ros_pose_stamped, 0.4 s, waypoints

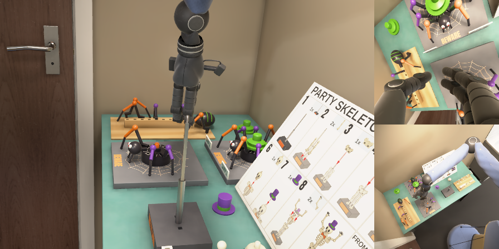R 792 -261 925, 26 15 -96, -88 -38 -29, 22, tips 0 -23 176, 15 22 178, -15 21 178. Base. Camera 20 -826 1276, 75 55 -37, 61 -79 8
pose: {position: {x: 0.7917, y: -0.2609, z: 0.9251}, orientation: {x: -0.829, y: 0.539, z: -0.069, w: 0.133}}
gripper: {position: 0.0219}
thumb: {thumb_x: 0.0000, thumb_y: -0.0228, thumb_z: 0.1765}
index: {index_x: 0.0152, index_y: 0.0220, index_z: 0.1781}
middle: {middle_x: -0.0152, middle_y: 0.0212, middle_z: 0.1776}
base: {forward: 0.0000, left: 0.0000, turn_left: 0.000}

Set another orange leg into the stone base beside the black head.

pose: {position: {x: 0.8651, y: -0.2325, z: 0.9289}, orientation: {x: -0.670, y: 0.726, z: -0.087, w: 0.130}}
thumb: {thumb_x: 0.0000, thumb_y: -0.0228, thumb_z: 0.1767}
index: {index_x: 0.0152, index_y: 0.0219, index_z: 0.1783}
middle: {middle_x: -0.0152, middle_y: 0.0216, middle_z: 0.1778}
